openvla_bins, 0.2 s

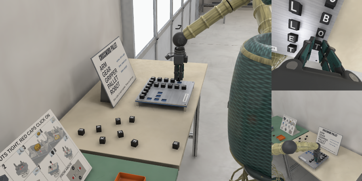R 266 -89 1878, 4 90 43, 30 -42 86, 24. Base. Camera 833, -4 -90 -43

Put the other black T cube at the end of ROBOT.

130 130 129 128 128 128 1 128 128 128
